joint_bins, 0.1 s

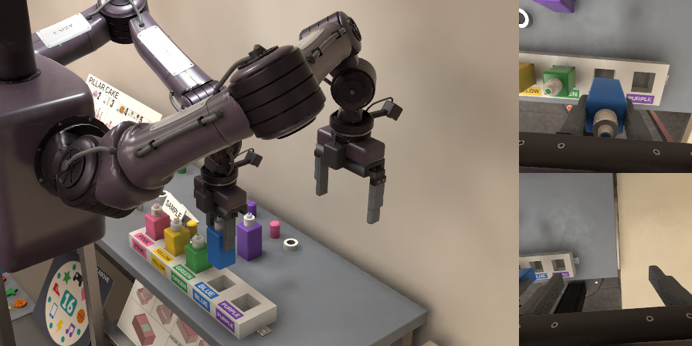R joints 146 50 -138 104 -82 31 131, 464 -324 308, 0 0 -100, 0 -100 0, 110. L joints 109 -2 -111 99 -66 15 9, 382 -74 145, 0 1 -100, -2 -100 -1, 41. Torso joints 805. Base. Camera -328 -1072 920, 56 69 -46, 78 -63 0

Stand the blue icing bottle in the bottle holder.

128 128 128 128 128 128 128 255 124 126 125 125 130 125 128 84 128 128 128 128
